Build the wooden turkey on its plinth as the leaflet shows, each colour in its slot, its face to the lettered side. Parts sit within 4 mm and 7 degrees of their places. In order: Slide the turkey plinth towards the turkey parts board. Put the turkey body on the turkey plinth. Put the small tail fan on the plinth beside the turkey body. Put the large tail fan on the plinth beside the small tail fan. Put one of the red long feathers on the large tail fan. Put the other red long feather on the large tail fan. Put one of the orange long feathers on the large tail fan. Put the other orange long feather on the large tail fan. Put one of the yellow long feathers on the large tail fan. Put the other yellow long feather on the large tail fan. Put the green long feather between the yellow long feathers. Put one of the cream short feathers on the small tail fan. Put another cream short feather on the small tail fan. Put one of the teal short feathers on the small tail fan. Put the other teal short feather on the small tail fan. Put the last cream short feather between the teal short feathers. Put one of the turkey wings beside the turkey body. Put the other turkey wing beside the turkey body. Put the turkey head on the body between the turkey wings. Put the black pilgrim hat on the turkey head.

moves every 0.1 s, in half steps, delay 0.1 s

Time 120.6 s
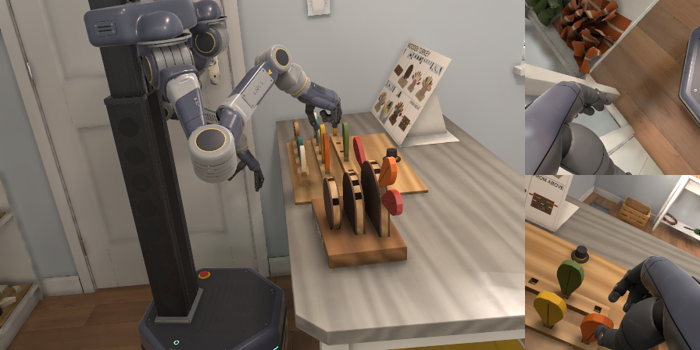C523 R535597541505596528600496498019t515523624i515571625m506543574r490540566l479539560e469581465 L464689666458591506410458512096t515512623i521394624m504394625r487393622l472396602e402596638

R496530494t500505500i500495500
R496538498t500505500i500495500
R498536500t500504500i500495500
R498526500t500504500i500495500
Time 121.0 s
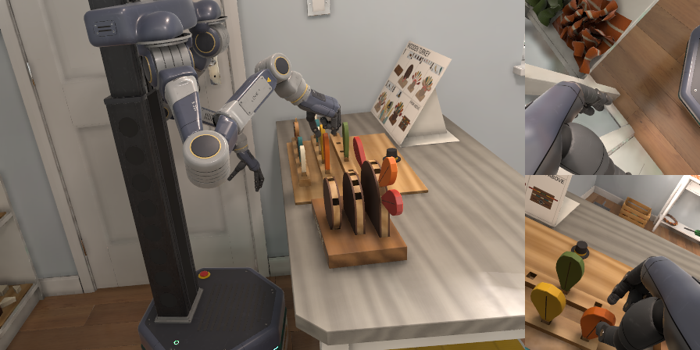C523 R534602541505596527600495499012t515528624i515567625m506543574r490540566l479539560e465585466 L464689666458591506410458512096t515512623i521394624m504394625r487393622l472396602e401596638

R498514500t500504500i501495500
Rt500504500i501495500
R498502500t500504500i501495500
Rt500504500i500495500
